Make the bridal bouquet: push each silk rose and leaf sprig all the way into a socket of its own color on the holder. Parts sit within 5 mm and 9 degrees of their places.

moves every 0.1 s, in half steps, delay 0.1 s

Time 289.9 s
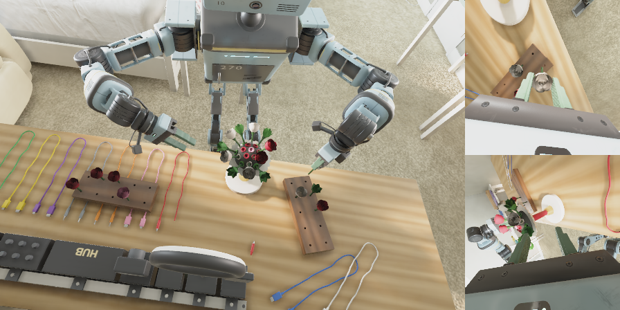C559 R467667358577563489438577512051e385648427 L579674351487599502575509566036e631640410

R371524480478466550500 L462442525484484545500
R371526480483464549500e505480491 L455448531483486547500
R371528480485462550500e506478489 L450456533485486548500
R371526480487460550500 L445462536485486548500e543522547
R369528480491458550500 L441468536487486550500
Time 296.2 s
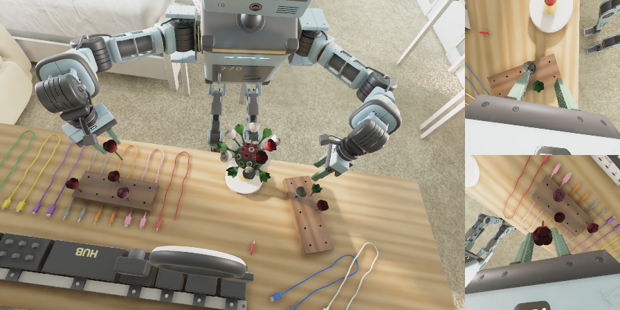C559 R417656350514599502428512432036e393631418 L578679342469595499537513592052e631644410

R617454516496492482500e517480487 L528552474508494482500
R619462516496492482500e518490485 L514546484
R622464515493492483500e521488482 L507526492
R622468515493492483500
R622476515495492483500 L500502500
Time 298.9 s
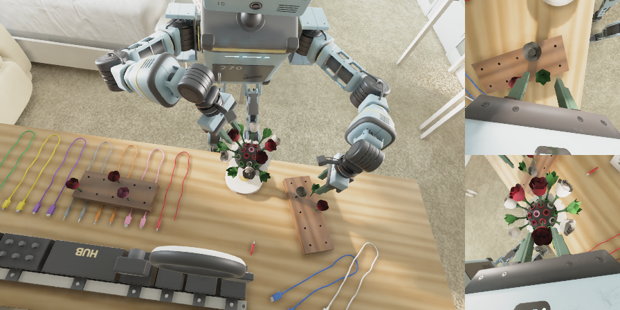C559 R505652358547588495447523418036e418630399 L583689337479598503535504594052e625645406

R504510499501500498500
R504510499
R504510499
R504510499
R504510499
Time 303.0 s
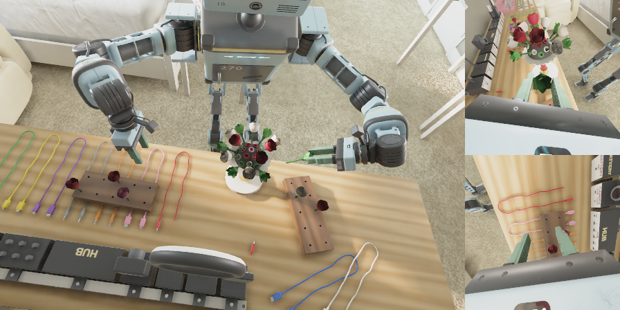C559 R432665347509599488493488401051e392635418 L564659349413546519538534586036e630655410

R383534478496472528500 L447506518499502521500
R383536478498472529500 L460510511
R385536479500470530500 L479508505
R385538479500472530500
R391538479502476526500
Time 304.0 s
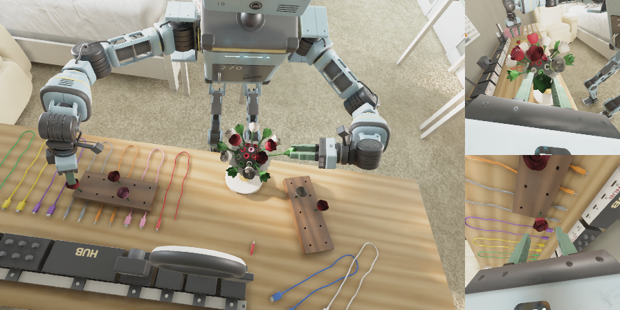C559 R375685338473595484540496409051e387641423 L552660353407531521533540585036e629664411

R487520495
R497508497499500502500
hold
hold
hold
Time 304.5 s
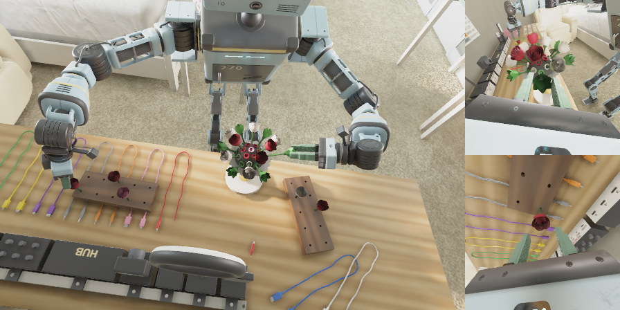C559 R370690337472595483541496409051e388642423 L552660353407531521533540585036e629663411

L497504501502502501500
L496508501503504499500
L494510500
L491508501500502500500
L491506501
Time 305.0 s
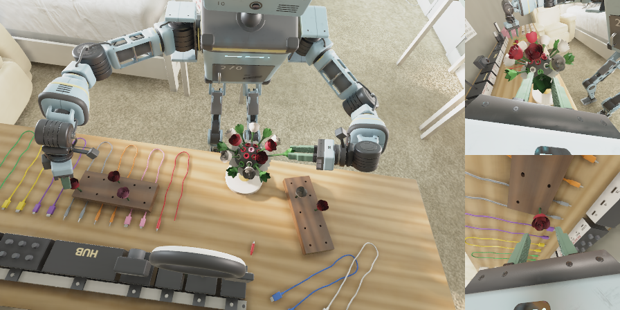C559 R371690337472595483541496409051e388642423 L551662353408531523535539585036e628664410

L491504501
L491506501
L489506502
L489506502
L491506501
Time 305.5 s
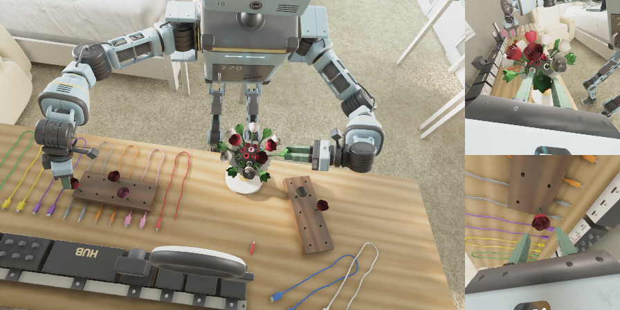C559 R371690337472595483541496409051e388642423 L548663353408531524535539585036e627665410

L491506501501500503500
L491506501
L491506501
L489504500
L489506502
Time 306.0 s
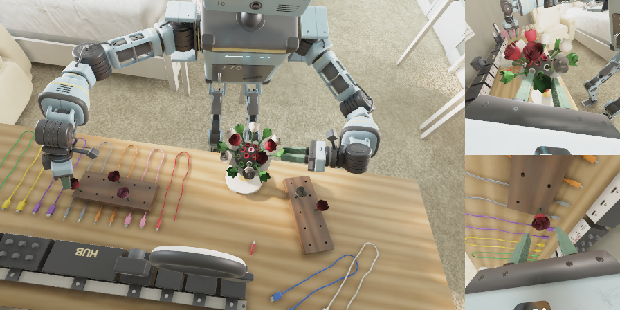C559 R371690337472595483541496409051e388642423 L546665353408530524535539585036e626667410

L490506503
L491506501
L491506501
L500500500
hold
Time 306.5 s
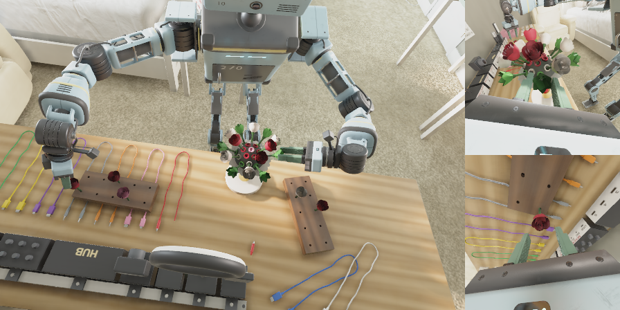C559 R371690337472595483541496409051e388642423 L544666354408530524534539585036e625667410

hold
hold
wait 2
R498518499
R498534499498500499500
R498540499
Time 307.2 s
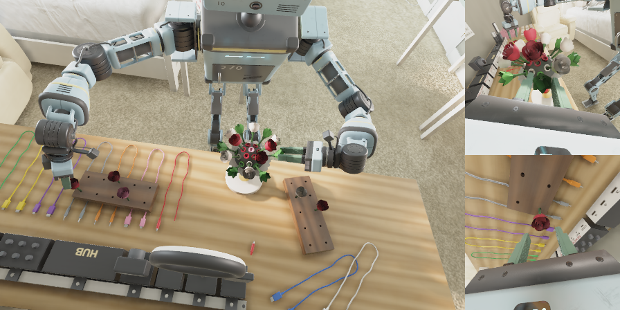C559 R370691337472595483541496409051e388643423 L544666354408530524535539585036e625667410

R500532500
R500522500
R500514500500500500481 L500500500500500500518
hold
hold
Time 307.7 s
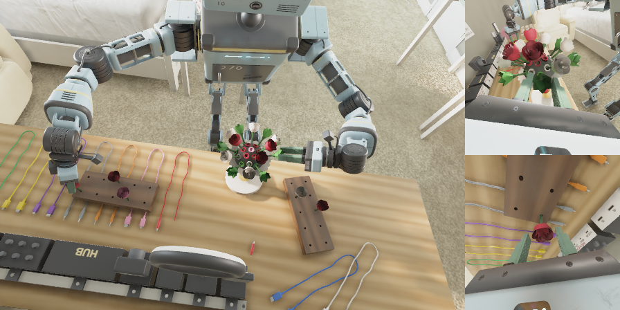C559 R370699337472594482541495409046e387645423 L544666354408530524535539585042e625667410

hold
R500496500 L503498499
R500478500499500502495 L518490498
R499456502 L536484494501500498500
R503432503500500500500 L549490481507492486500
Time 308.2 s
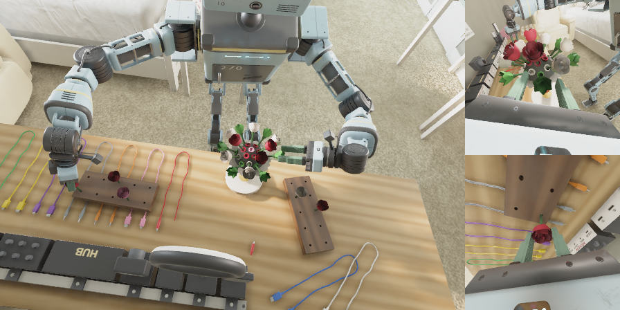C559 R370697337472594482541495409036e387645423 L546665353408530524535539585054e626667410

R509414503 L552504467516484474497
R525402502501498498500 L545518461521478463500
R544396503503496499500 L540530459524472455500
R566400500506490496500 L534536457522468455500e497456490
R583410499511482493500 L532540458520466456500e495458490
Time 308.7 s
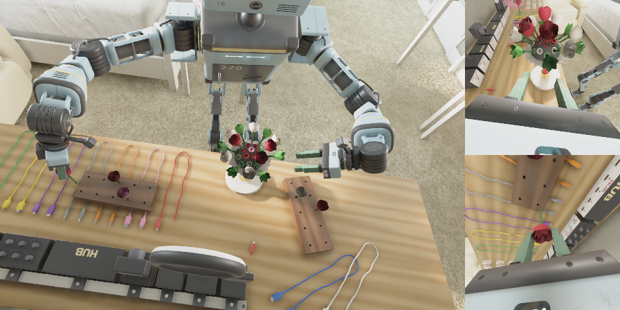C559 R375674337473595482542495410036e388637423 L558667345415551516528517594051e627658408

R594420497512476491500 L529544459519462458500
R601428497512474489500 L527546461517460457500
R607438497512474489500e544460466 L523550466514460460500
R613444497510472489500 L519552471509464467500
R618452497510472489500e549460470 L513550481505478480500
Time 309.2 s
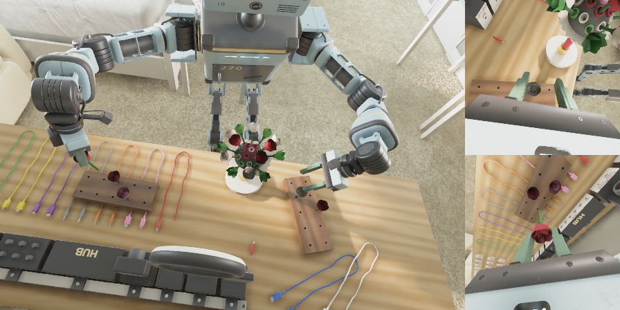C559 R401652337485598487560499420036e398627414 L565680335439579501495494600051e625650406

R620456497509472486500e550458471 L507540492503490492500
R620462497508472488500e554460474 L503526497
R621466498508472488500e558470474
R624470497507472486500e564474469
R624474497505472485500e564484469
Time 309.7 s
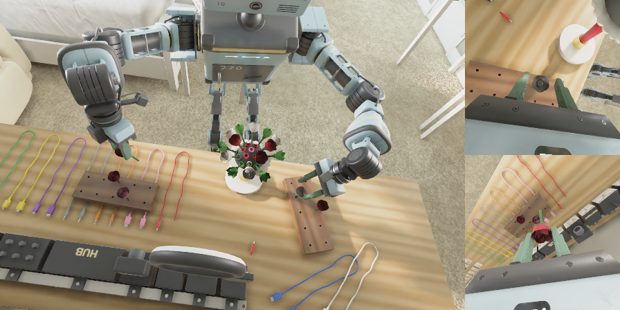C559 R434641336498600493579497439036e412617406 L567688332446584498484492598051e624651405

R623478499505472487500
R625482501505470487500
R626488502503472484500
R626494502502472484500
R627500506502472484500
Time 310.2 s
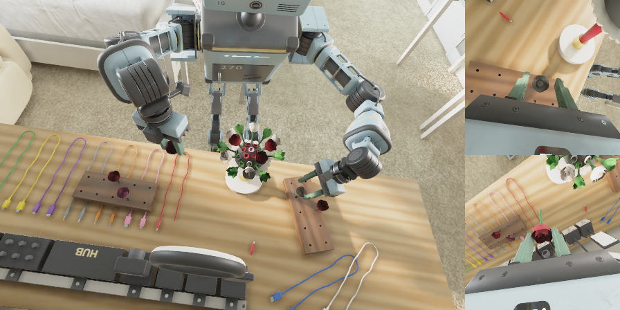C559 R468635335513599499592488462036e431614398 L567688332446584498484493598051e624651406

R624508509501474485500
R614520512500478487500
R602530517500484489500
R583538518500490494500
R561544519
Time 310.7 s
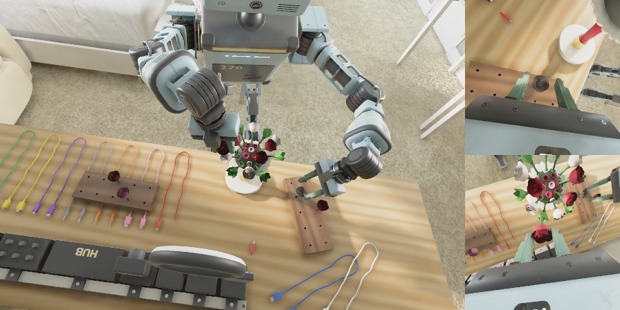C559 R500638338525597504596476483036e446617394 L567688332446584498484493598051e624651406

R540542520
R522536516e485512499
R509520510e489506500
R501506503
hold
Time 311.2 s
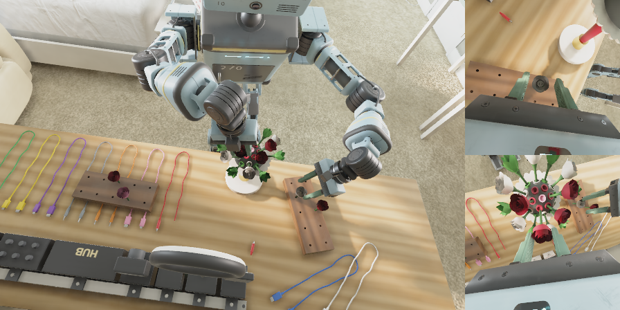C559 R510648342525597504596475484036e446621392 L567688332446584498484492598051e624651405

hold
hold
R500504500500498500500
R500510500499498502500
R500512500
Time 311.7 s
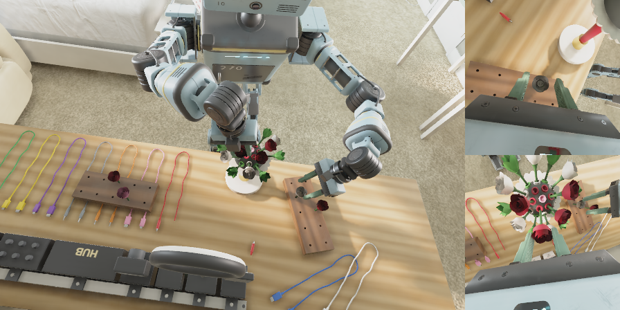C559 R510649342525597504596475485036e446621392 L567688332446584497484493598051e624651406

R501510503502500501500
R503510503
R503510503
R502510505
R502510505
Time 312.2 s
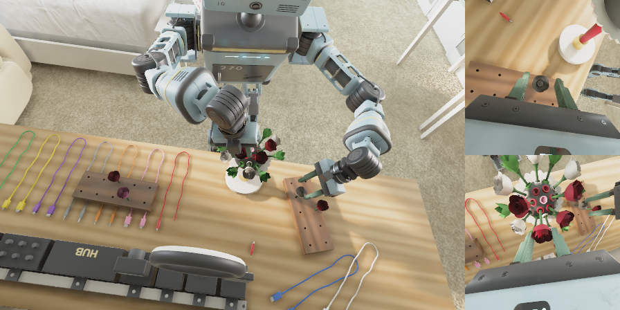C559 R511652343525597505596476485036e446623392 L567688332446584498484493598051e624651406

R503510503
R505510504
R505510504501500498500
R502510505
R502510505
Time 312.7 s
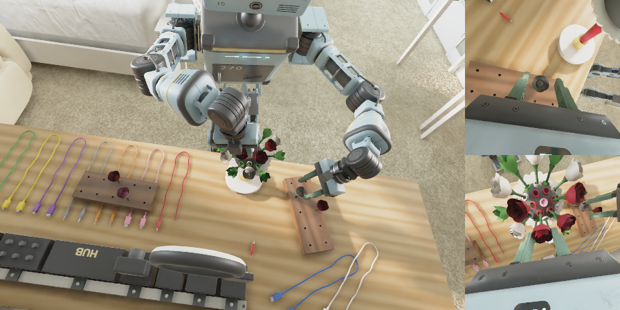C559 R512655344525597505596476485036e445624392 L567688332446584498484493598051e624651406

R503510503
R503510503502500501500
R503510503
R502510505
R502510505
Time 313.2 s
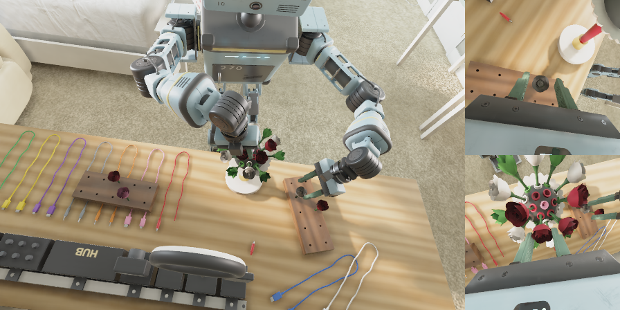C559 R513657345525597506596476485036e444626391 L567688332446584498484493598051e624651406

R500500500
hold
hold
hold
hold
hold
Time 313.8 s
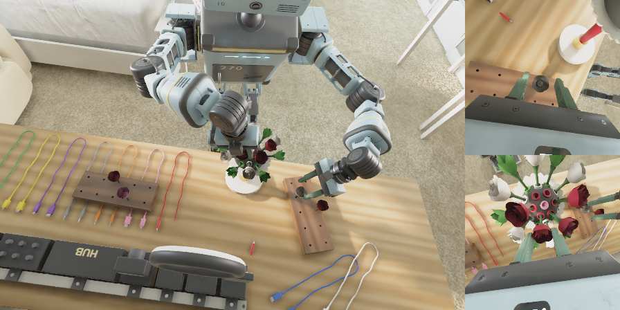C559 R513657345525597506596476485036e444626391 L567688332446584498484493598051e624651406

L499518502498500499500
L501536504
L501542504498500499500
L499534502
L497522501
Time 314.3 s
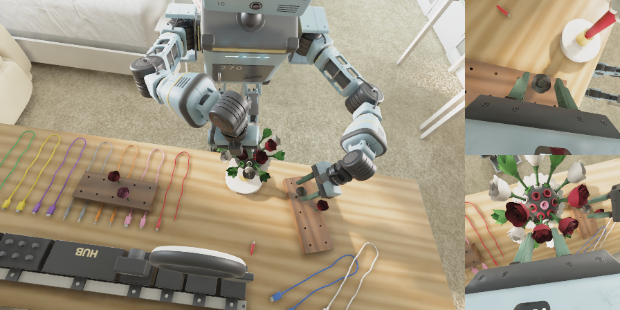C559 R512657345525597506596476485036e444626391 L567695333447584496484494598051e625654407

R500500500500500500513 L499514502500500500481
hold
hold
hold
R499498497 L500496500
